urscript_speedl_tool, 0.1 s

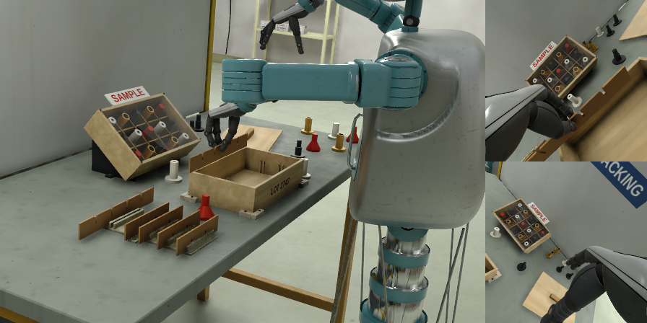R 140 280 2028, 0 100 0, -95 0 31, 96, tips 15 -12 123, 21 106 124, 4 106 125. L -19 497 1680, -5 100 -1, 87 4 -49, 0, tips 16 -40 124, 25 -53 126, 7 -53 125. Base. Camera 628, 2 30 95, 100 -8 0

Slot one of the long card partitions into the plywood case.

speedl(in_tool([0.000, 0.000, 0.000, 0.00, 0.00, 0.00]), a=5) # right
rq_move(0) # right
set_thumb([0.000, 0.000, 0.000]) # right
set_index([0.000, 0.000, 0.000]) # right
set_middle([0.000, 0.000, 0.000]) # right
speedl(in_tool([0.159, 0.076, -0.014, 0.00, 0.00, 0.00]), a=5) # left
rq_move(255) # left
set_thumb([0.000, 0.000, 0.000]) # left
set_index([0.000, 0.000, 0.000]) # left
set_middle([0.000, 0.000, 0.000]) # left
set_base([0.000, 0.000, 0.00])
